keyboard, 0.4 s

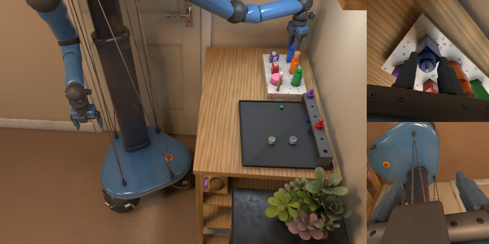R -475 1014 967, -4 99 13, -100 -3 -6, 94. L 506 881 1335, 0 100 0, 43 0 -90, 36. Base. Camera 1821, -3 72 69, 100 5 0

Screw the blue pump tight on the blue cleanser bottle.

L> a1 q38
